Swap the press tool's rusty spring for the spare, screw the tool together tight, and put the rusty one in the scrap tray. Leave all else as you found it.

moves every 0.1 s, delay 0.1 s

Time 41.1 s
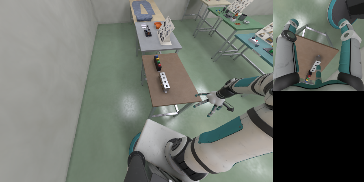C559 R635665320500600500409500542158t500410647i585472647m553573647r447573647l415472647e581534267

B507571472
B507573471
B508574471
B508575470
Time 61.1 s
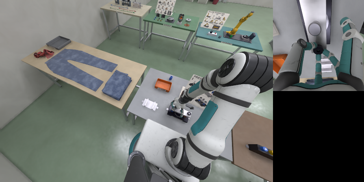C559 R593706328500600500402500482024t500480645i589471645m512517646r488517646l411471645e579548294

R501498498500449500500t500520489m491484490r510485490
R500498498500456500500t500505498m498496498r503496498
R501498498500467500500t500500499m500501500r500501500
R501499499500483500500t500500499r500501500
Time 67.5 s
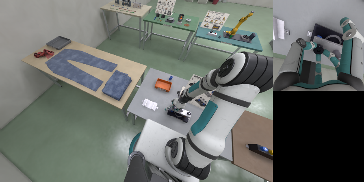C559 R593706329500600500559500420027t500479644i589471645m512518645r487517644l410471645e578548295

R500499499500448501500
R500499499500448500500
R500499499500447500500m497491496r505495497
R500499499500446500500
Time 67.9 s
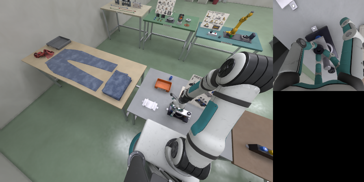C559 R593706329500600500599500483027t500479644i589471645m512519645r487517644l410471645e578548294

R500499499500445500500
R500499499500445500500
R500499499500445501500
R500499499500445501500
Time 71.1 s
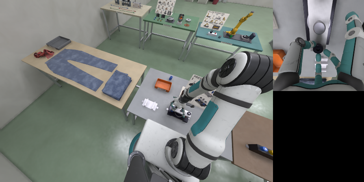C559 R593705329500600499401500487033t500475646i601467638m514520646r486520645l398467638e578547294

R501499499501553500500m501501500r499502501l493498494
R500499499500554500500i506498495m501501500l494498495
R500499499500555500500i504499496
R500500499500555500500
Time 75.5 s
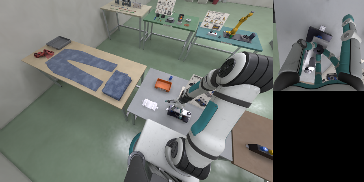C559 R593706329500600500579500561027t500480646i595470643m512519646r487517646l405469643e578548294

R500499499500446500500
R500498499500445501500
R499499499500445501500m497490495r507492495
R499499499500445500500
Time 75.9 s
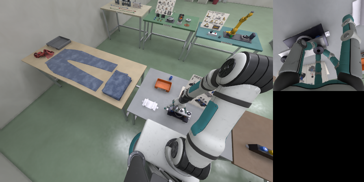C559 R593705329500600500511500599027t500479646i594470643m512518646r487517646l405469643e578548294

R499498499500445500500
R499499499500445500500
R499499499500446500500
R499498498500447500500
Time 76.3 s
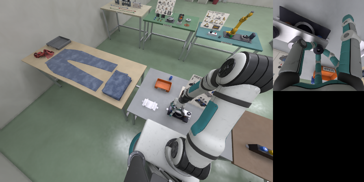C559 R593706329500600500436500576026t500479646i594470643m513518645r487516646l405469643e578548294

R499499498500447500500
R500499498500447500500
R500498498500448500500
R500499498500448500500
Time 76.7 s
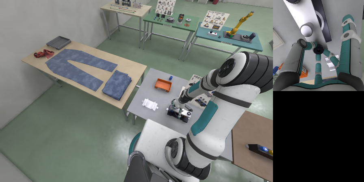C559 R593705329501600500400501509026t500479646i594470643m513518645r488516645l405469643e578548294

R500499498500448500500
R500498498500448501500t500510496m496493497r505495497
R500498498500453501500t500504498m499497499r502498499
R500499498500463500500t500500499m500501500r499500500
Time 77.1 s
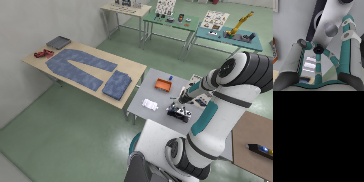C559 R593705329500600500421500438027t500479646i594470643m513518646r488517646l405469643e578548294

R500498498500490500500t500499500
R500498499500519500500m501500500r500501500
R501497499500539500500t500500499m501501500r500501500
R501497499500548500500t500498500m502502500r499503500
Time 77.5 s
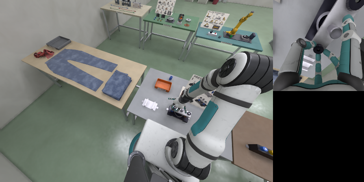C559 R593705329500600500422500437030t500476647i594470643m514518646r487518646l405469643e578548294

R500498499500552500500t500498499r498502499
R500499499500553500500
R500499499500553500500t500499500i508497494r499502500l492497495
R501499499500552500500i510496493r499502501l490497493
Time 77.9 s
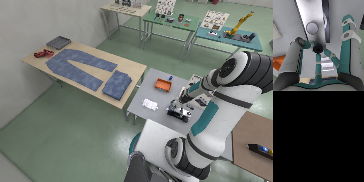C559 R593704329500600500400500508034t500474646i595470643m515520646r485520645l404469643e578547293

R501499499500552500500t500499501i511496492m500501501
R501499499500552500500i511496491m501501501l491497492
R500500499500553500500i509497493l490497492
R500500499500553500500l491497492
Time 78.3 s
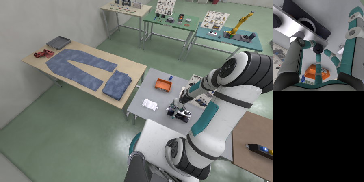C559 R593704329500600500434500575037t500473647i608465634m516521646r484521646l396466637e578547293

R500499499500554500500i504499497l494498495
R501499498500555500500
R501499498500555500500l496499496
R500499499500554500500l497499497
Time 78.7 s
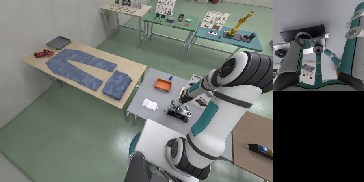C559 R593705329500600500508500600037t500473647i612463630m516521647r484521646l389464631e578547293

R500499499500554500500
R500499499500555500500l497499497
R501499499500555500500
R501499499500555500500
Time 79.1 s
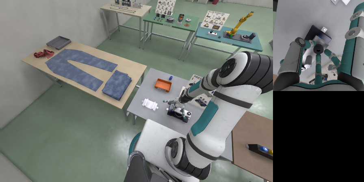C559 R593704329500600500578500563037t500473647i612464630m516521647r484521646l389464631e578547293

R501499498500554500500
R500500498500553500500
R500500499500552500500
R500499499500552500500
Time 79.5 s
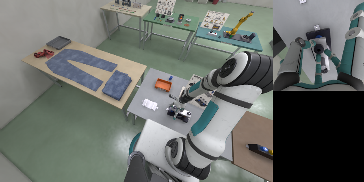C559 R593705329500600499599500489037t500473647i612464630m516521647r484521646l389464631e578547293

R501499499500552499500
R501499499500552499500
R500499499501552500500
R500500499501552500500
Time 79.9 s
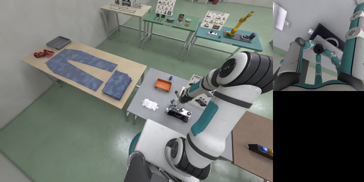C559 R593705329500600500564500423037t500473647i612464630m516521647r484521646l389464631e578548294

R500500498500552500500t500501500m499500500l498499498
R500501498500548500500t500505500m497497500r502498501
R500501499500541500500t500506500m497496500r502497501
R500501498500526500500t500505500m497496500r503496500
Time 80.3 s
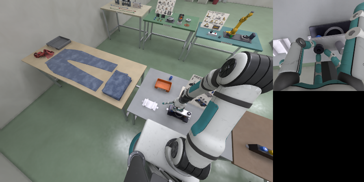C559 R593705329500600500496500400033t500476647i612464630m514520647r485521647l388464630e578548294

R500500498500511500500t500502499m499499499r501499499
Rt500506496i499500500m496496497r503496497l501500501
Rt500510494i496501504m495493495r504494496l505502504
R501499499t500511494i493502506r505494496l508503507
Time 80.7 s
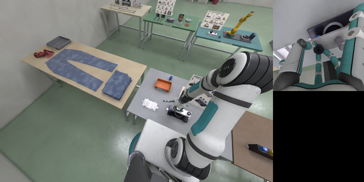C559 R593705329500600500480500402028t500478646i610464632m513518646r487517646l388463630e578548294

R501498499500489500500t500510495i493502505m495493496r504495497l506502505
R500498498500475500500t500508496i494502505m496495497r503496498l506502505
R500498498500462500500i494502504m497494497l506502505
R500498499500453500500t500509496i494502504l506502504
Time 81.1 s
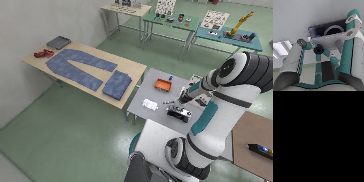C559 R593705329500600500504500400027t500479646i603466638m513518646r487517645l396466637e578548294

R500498499500448500500t500510495i496501502m496492496r505494497l505501504
R501498499500447500500t500511494i496502502m495491495r505493496
R501498499500448500500i496502502l504501502
R501499499500448501500i495502503l502501501
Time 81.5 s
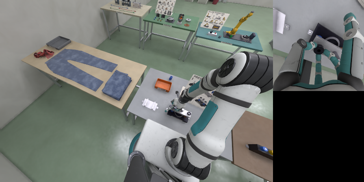C559 R593705329500600500571500430027t500479646i596469642m513518646r487517645l401468641e578548294

R500498499500447501500i494502503r506493496
R500498499501447500500l503501501
R500498499501448500500
R500498499500447500500t500510495i498500501l504501502
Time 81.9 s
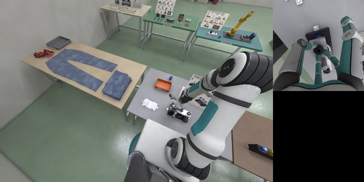C559 R593705329500600500600500500027t500480646i590471645m512519646r487517646l405469643e578548294

R500498499500446500500r506493495l505502502
R500498499500446501500
R500498499500445501500
R500498499500445500500
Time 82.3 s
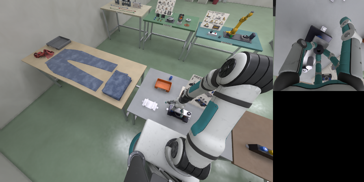C559 R593705329500600500571500571027t500479646i589471645m512519646r487517645l411471645e578548294

R499498499500445500500
R499498499500445500500
R499498499500445500500
R499498499500445500500m497490496
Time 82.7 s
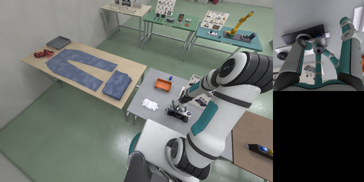C559 R593705329500600500497500600027t500479646i589471645m512519646r487517645l411471645e578548294

R499498499500446500500
R499498499500447500500
R499498498500447500500
R500498498500447500500
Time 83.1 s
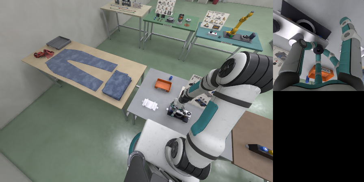C559 R593705329501600500427500568026t500479646i589471645m512518646r487517645l411471645e578548294

R500499498500448501500
R499499498500448501500
R499498498500448500500
R500498498500447500500
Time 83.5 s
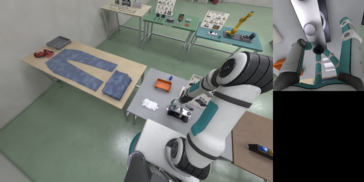C559 R593705329500600500400500498026t500479646i589471645m513517646r488517645l411471645e578548294

R500498498500447500500
R500498498500451500500t500506497m498496498r503497498
R500498498500458500500t500499500m499500500r500499500
Rm500501500r499500500
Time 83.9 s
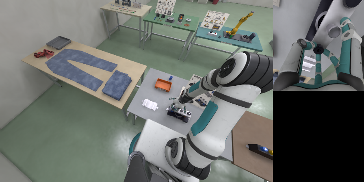C559 R593705329500600500427500431027t500478646i589471645m513518646r488517645l411471645e578548294

R500498498500508500500m501500500r500501500
R501497499500532500500t500500499m501500500r500502500
R501497499500545500500t500499500i502500499m501501500r499502500l498499499
R500498499501551500500t500498500m502502500r498502500
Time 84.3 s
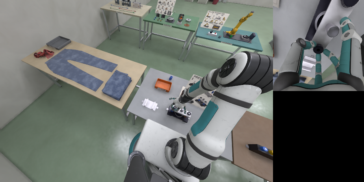C559 R593704329500600500416500446030t500476646i589471645m514518646r487518645l411471645e578547293

R500499499501552500500t500498500
R500499499500552500500i506498497m501502500l494498497
R501499499500553500500t500499500i513496492r499501501l486496492
R501499499500554500500t500499500i515495491m501501500r499501501l484495490
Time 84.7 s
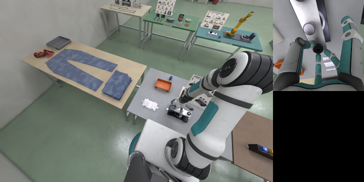C559 R593704329500600500402500519035t500474646i593470643m515520646r485520645l407470643e578547293

R500499498500554500500i514495490m501501500r499502501l486495490
R500499499500554500500i510496492l491497493
R500499499500554500500l494498495
R501500499500555500500l496499497
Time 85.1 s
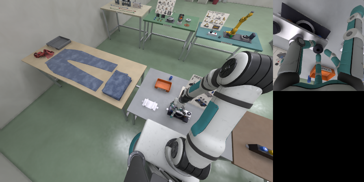C559 R593704329500600500445500584037t500473646i609464633m516521646r484521646l391465632e578547293

R501500499500555500500i504499496
R501499499500554500500
R500499498500554500500
R500499498500554500500i503499497
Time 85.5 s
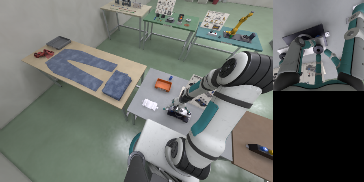C559 R593704329500600499522501598038t500473646i610464631m516522646r484522646l387464630e578547293

R500499499501555500500l500500499
R501500499501555500500
R501500499500554500500i502500498
R500501499500549500500t500504500m498497500r502497500
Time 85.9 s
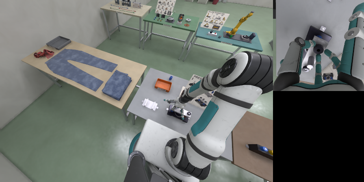C559 R593704329500600500586500552038t500473646i611464631m516522646r484522646l390465632e578547293

R500501499500541500500m497497500r503497500
R500501498500526500500t500504500i503499497m497497500r503496500
R501499498500511500500t500504500m497497500r503496500
R500499499t500502499i503499497m499499499r501498499
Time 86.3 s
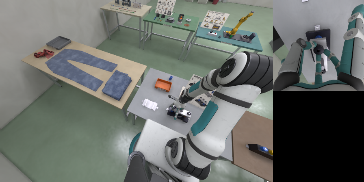C559 R593705329500600500600500504030t500477646i610465632m514519646r486519647l391465633e578548294

R500499499t500505497i500500499m497496497r502496497l498499498
Rt500508495i497501503m496494496r504494495l502500502
R500499499500489500500i494501505r505493496l505501504
R500499499501475500500i494501504m495494497l505502504
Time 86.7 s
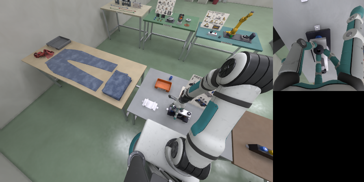C559 R593705329500600500600500505028t500479645i607466635m513518646r487518646l393465634e578548294

R500498499501461500500t500507497i495502504m496493497l505502504
R500498499500452500500t500508496i496501503m496492496r507493496l505502504
R500499499500448500500t500510495i495502503m495491495r508492495
R500499499500446500500i498501502
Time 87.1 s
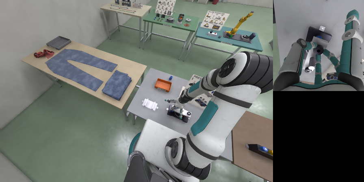C559 R593705329500600500580500560027t500479645i602467639m512518646r486518646l399467639e578548294

R500498499500446500500i499501501m496492496
R500498499500446500500i497501502
R500498499500446500500i498500501
R500498499500446500500i500499500
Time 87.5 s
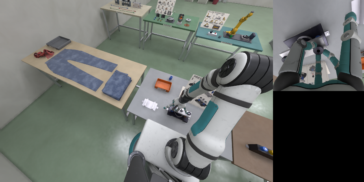C559 R593705329500600500513500599027t500479645i598468641m512518645r486518646l400468640e578548294

R500499499500446500500i500500499
R500499499500446500500
R500498499500446500500
R500498499500446500500i495502502m496492496r508493495
